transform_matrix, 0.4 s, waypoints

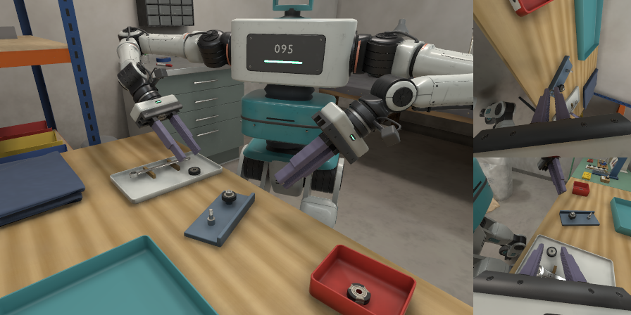R 331 -194 857, 19 72 -67, 97 -26 0, 44. L 417 80 876, 32 -67 -67, 55 -45 71, 12. Base. Camera 964 186 1175, -85 -33 -42, -36 93 0
right matrix: 0.178 0.966 0.190 0.331 0.646 -0.260 0.718 -0.194 0.743 -0.005 -0.670 0.857; gripper: 0.044
left matrix: 0.774 0.547 0.320 0.417 0.593 -0.447 -0.670 0.080 -0.223 0.708 -0.670 0.876; gripper: 0.012
base: 0.000 0.000 0.000

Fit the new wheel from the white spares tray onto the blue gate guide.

right matrix: 0.107 0.988 0.110 0.337 0.658 -0.153 0.737 -0.176 0.745 -0.007 -0.667 0.821
left matrix: 0.774 0.547 0.319 0.417 0.592 -0.447 -0.670 0.080 -0.224 0.708 -0.670 0.876; gripper: 0.009
